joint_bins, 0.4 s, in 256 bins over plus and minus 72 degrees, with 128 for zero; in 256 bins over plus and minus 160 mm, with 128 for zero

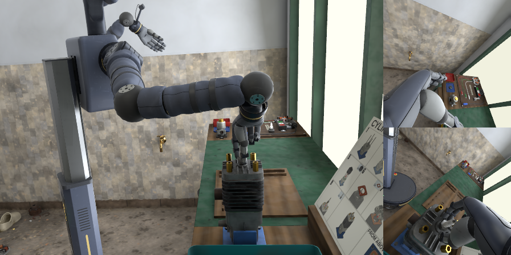R joints -47 65 65 69 106 -107 -100, 230 -656 263, 0 0 -100, 42 91 0, 29, tips 15 24 125, 23 69 126, 6 68 125, -10 40 66, -21 39 60. L joints 41 80 1 125 74 -91 123, 480 371 554, 64 -54 -55, -44 -84 32, 96, tips 15 12 123, 21 -106 124, 4 -106 125, -13 -107 122, -28 -104 102. Torso joints 862. Base. Camera -273 -1347 576, 45 86 -26, 88 -48 -7

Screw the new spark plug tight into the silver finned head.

128 128 127 128 128 128 128 68 128 130 128 128 126 128 128 126 128 128 128 128 128 128 128 130 128 126 128 128 128 128 255 128 128 128 128 128 128 128 128 128 128 128 128 128 128 128 128 128 128 128
